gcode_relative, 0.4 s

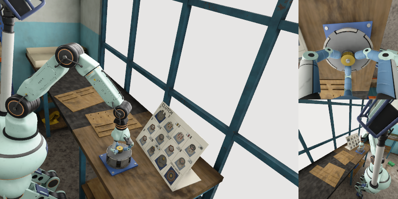R 351 -337 84, 2 -1 -100, -84 55 -2, 37, tips 0 -28 132, 23 13 131, -23 13 131. Base. Camera -154 -1129 922, 56 68 -48, 81 -56 15

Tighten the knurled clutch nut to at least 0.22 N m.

G91 G1 X0.0 Y0.0 Z0.0 A0.5 B-0.1 C6.0 S40.3
M100 (thumb) 0.0 -1.7 1.0
